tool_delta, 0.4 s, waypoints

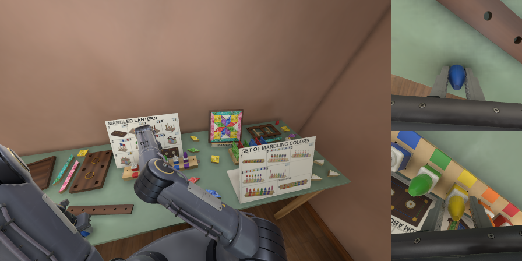R -239 644 446, 1 100 0, -62 1 -79, 40. L -483 721 122, 1 100 0, 87 -1 50, 24. Base. Camera 734, 0 67 74, 100 0 0

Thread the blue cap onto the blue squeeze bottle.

R500500482500499500500 L501499483501500497494 B500500500
